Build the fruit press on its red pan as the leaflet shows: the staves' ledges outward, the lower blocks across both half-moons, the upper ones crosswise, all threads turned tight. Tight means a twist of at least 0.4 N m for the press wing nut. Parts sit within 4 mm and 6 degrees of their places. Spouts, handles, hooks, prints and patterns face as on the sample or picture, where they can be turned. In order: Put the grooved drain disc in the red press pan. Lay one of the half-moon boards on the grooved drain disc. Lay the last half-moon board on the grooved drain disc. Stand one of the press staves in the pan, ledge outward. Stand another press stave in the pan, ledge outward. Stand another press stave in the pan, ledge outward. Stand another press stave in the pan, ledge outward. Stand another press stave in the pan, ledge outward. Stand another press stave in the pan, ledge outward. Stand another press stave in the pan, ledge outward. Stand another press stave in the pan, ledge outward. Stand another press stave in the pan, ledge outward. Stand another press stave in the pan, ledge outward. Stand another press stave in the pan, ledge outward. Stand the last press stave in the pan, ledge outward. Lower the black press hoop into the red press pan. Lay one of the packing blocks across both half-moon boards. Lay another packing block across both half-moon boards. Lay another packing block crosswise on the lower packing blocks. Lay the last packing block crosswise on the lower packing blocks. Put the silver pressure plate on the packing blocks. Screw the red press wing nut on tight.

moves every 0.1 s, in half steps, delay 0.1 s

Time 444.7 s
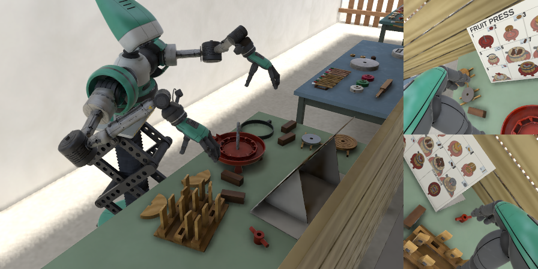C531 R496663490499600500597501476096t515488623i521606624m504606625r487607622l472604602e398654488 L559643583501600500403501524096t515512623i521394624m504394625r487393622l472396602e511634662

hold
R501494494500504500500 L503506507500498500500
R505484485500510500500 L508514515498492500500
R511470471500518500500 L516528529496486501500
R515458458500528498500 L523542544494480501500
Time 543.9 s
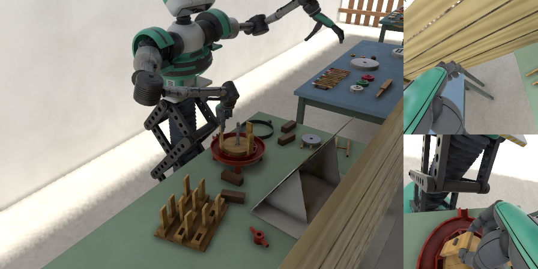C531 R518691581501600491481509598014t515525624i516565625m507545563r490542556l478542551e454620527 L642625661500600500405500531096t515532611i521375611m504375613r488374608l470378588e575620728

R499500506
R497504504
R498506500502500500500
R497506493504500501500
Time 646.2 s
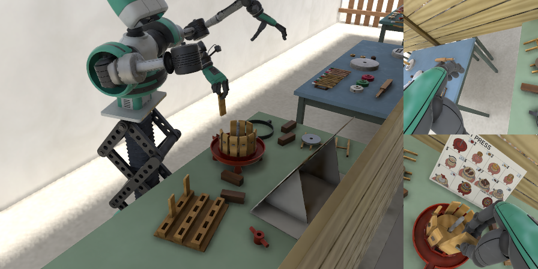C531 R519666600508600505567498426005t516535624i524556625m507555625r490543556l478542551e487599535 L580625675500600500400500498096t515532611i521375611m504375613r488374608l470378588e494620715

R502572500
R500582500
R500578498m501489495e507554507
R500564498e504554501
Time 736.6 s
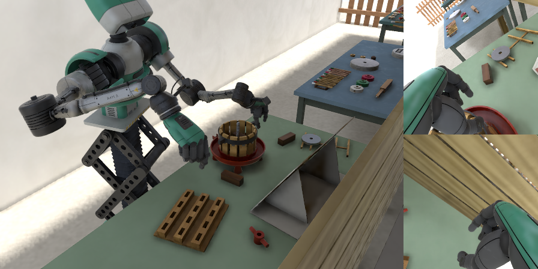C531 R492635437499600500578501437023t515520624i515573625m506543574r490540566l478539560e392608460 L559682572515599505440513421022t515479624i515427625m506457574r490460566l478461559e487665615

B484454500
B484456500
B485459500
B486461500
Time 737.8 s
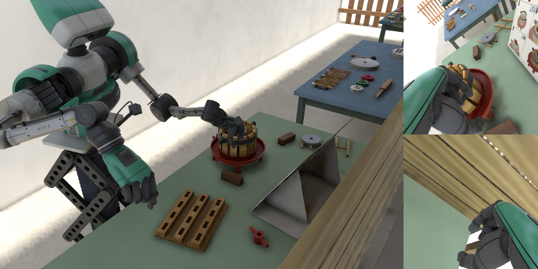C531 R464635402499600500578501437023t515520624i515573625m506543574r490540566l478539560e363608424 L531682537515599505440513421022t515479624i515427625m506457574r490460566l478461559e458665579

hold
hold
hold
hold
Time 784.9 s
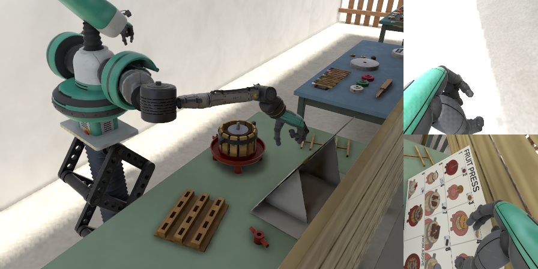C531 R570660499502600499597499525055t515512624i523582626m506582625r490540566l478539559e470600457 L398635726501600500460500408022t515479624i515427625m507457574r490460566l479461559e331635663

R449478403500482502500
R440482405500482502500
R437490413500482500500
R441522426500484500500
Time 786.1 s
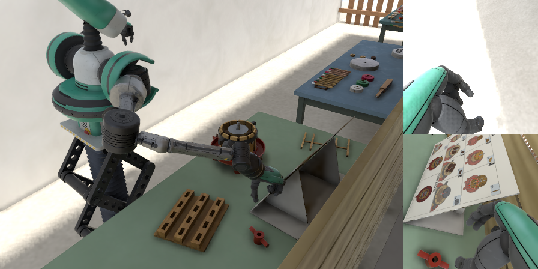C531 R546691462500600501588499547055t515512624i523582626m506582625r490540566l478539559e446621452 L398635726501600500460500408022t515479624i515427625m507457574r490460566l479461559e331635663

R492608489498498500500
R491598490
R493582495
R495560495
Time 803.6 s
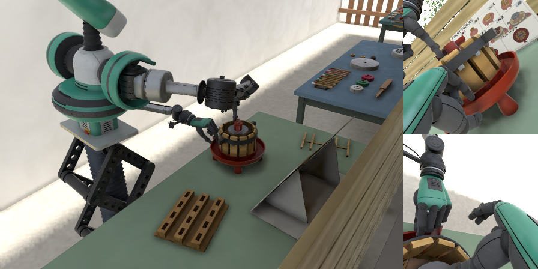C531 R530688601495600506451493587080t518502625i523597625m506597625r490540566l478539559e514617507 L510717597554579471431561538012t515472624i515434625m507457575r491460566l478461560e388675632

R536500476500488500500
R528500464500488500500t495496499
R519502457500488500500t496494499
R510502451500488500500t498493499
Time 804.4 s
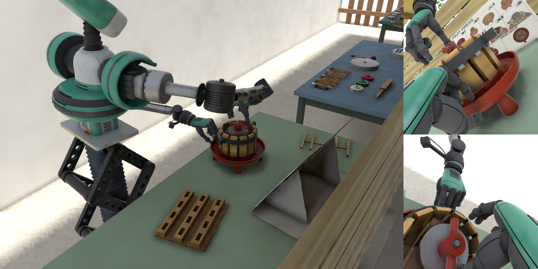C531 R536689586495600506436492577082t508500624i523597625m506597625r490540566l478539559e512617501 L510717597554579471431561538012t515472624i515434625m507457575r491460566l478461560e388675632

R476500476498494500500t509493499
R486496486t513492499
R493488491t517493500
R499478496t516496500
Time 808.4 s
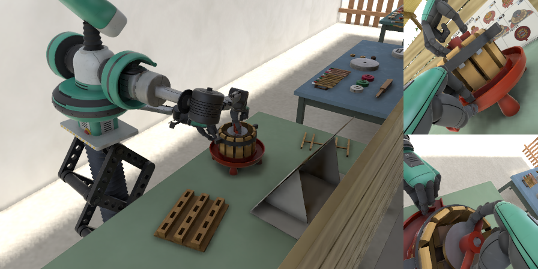C531 R532691579498600499520501598059t491509620i524577625m516588625r491540561l480539555e502616481 L511717598554579472430561538000t514456623i516445626m507455563r490458556l478459551e388675632

R512496500500518500500t524504504m490497500l500501498
Rt525503504i499507500r499501499
Rt525502505i499508501r499502500l500501500
R512496498500514498500t520503504i499508500m491498500r499501501l500500501 Lt507471484i508537478r500499500
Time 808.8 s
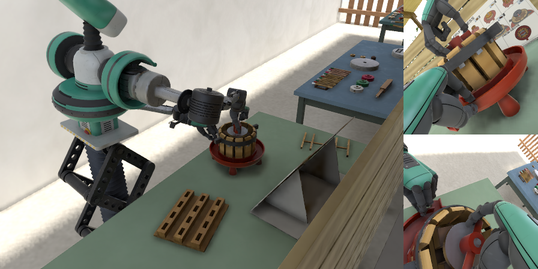C531 R532691579498600499522501598061t490507620i524578625m516588625r490540559l479540553e502616481 L511717599554579472430561538000t513456623i516445626m507455563r490458556l478459551e388675632

R512496498498508498500t520502504i499508500m491499500r500500502l500500502 Lt502490496i502514495
R515496496498500498500t519500504i499510500m491500500r500499504l501499504 Lt500501500i500499500r500501500
R515496496500488498500t518498504i500511500m492501500r500500505l500499504 Li500499500r500501500
R515496496500476498500t519497504m492501500r500500504l500499504 L495498495t502501500i500498500
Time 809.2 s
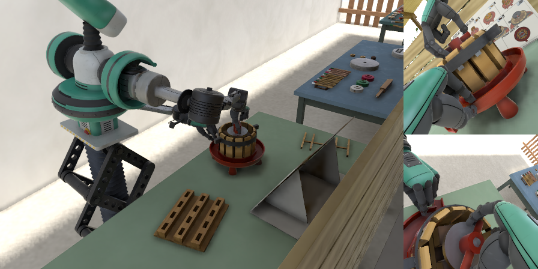C531 R533691579499600499514501599065t496506621i524584626m514590625r490540563l479539557e503616482 L510716597554579471431561538000t512459623i516443626m507455563r490458556l478459551e388675632

R515498494498466498500t520497503m493501500l500500502 Lt502502500i500498500
R515498494498458498500t522497502m493501500r500500501 L495496503t501506500i499495499m500500502r500500501l500501501
R513496496500454498500t521497501m493500500 L489484508t502513501i499489498m500500504r500502503l501502503
R509490495500458498500t516498500m494500500e517494521 L480468511t501513501i499487498m500501504r500501506l501502505
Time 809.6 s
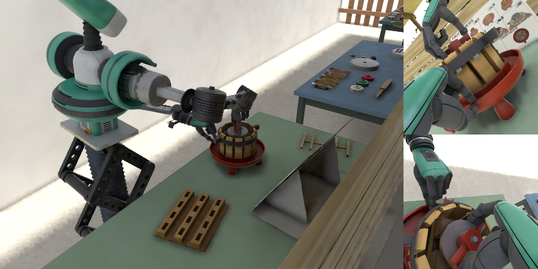C531 R535691578500600498487502599071t515504624i524590625m509591625r490540566l479539559e504616484 L509716597554579471431561538000t513462623i515439626m507455564r490459557l478459552e387675632

R507468497500474498500m494499500 L473446516t501510501i499492499m500501507
R504444499500488498500t504500500 L469426519i500498501r500500503e472462572
R503434496500498500500t497500500m497496499 L465408519i500502501m499500506r500500502l500500502e471450576
R505442495500504500500t491501500m501498499 L465400517m499500502r500500502
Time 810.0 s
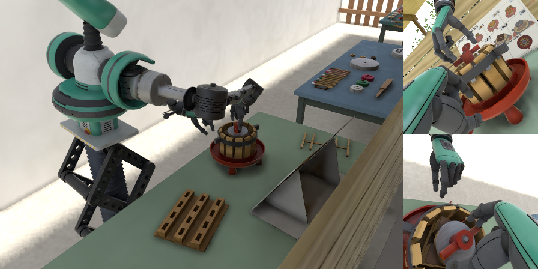C531 R536683578501600498471502596073t526502624i524590625m503591625r490540566l479539559e506615486 L504704601554579472431561539016t514474624i515429625m507456571r490460562l479461556e382670643

R527464486500516500500t490501500m503500500 L471406516m500500502r500500502l500500502
R547484475500530502500t493501500m503501500 L478420513m500500501r500500502
R569480465500538502500t496500500 L483440507r500500502l501500502
R580464458500540502500m501500500 L489460506
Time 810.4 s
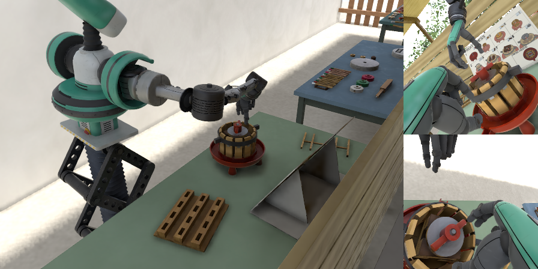C531 R542677574500600498485502599071t516503624i524590625m505590625r490540566l479539559e504614484 L498685604554579472431561539015t514474624i515431625m506457574r490460565l478461558e376663653

R584452455502540500500 L493480503
R584454455500540500500 L498492502
R575458460500536500500
R564464468500530500500
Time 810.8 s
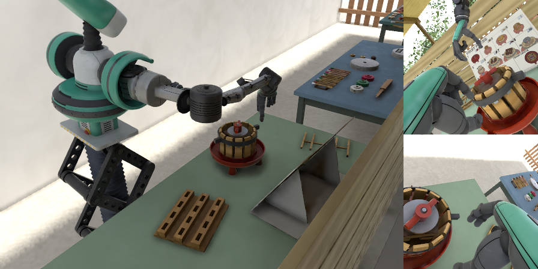C531 R560668565499600499514501599072t515503624i524590625m506590625r490540566l479539559e502613481 L497682604554579472431561538015t514474624i515431625m506457574r490460566l479461560e375662655

R547474475500522500500
R531482485500514500500
R515490492
hold
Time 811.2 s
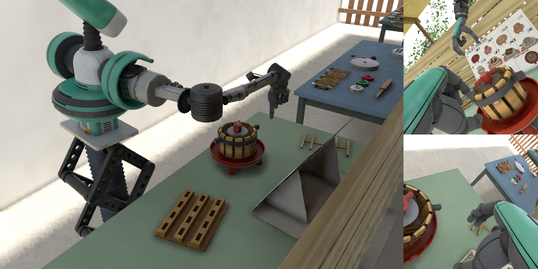C531 R569663561498600499528501596072t515503624i524590625m506590625r490540566l479539559e503613482 L497682604554579471431561538015t514474624i515431625m506457574r490460566l479461560e375662655

hold
hold
hold
hold
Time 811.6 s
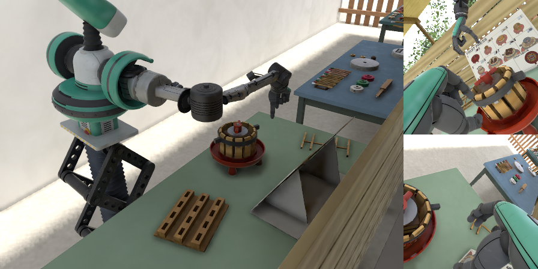C531 R569663561498600499528501596072t515503624i524590625m506590625r490540566l479539559e503613482 L497682604554579471431561538015t514474624i515431625m506457574r490460566l479461560e375662655

hold
hold
L500500500
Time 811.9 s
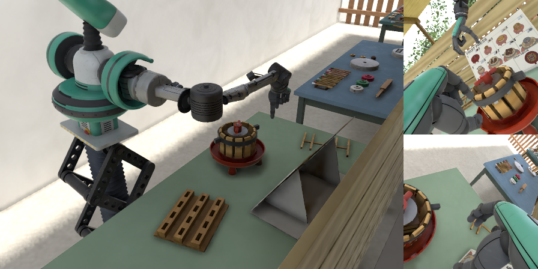C531 R569663561498600499528501596072t515503624i524590625m506590625r490540566l479539559e503613482 L497682604554579471431561538015t514474624i515431625m506457574r490460566l479461560e375662655

done
